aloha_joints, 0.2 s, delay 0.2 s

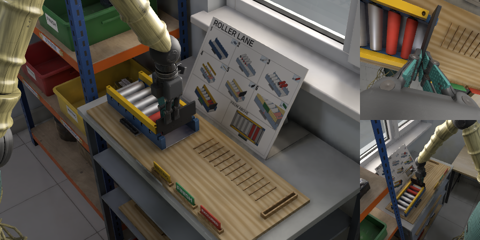R joints 151 6 -15 123 7 -28 -6, 594 -370 121, 1 1 -100, -28 -96 -1, 6. Torso joints 599. Camera -384 -1183 1128, 61 48 -63, 59 -81 -5
[2.632, 0.102, -0.269, 2.142, 0.121, -0.481, -0.111, 0.05, 0.599]

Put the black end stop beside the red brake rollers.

[2.617, 0.108, -0.266, 2.144, 0.122, -0.463, -0.112, 0.00, 0.599]
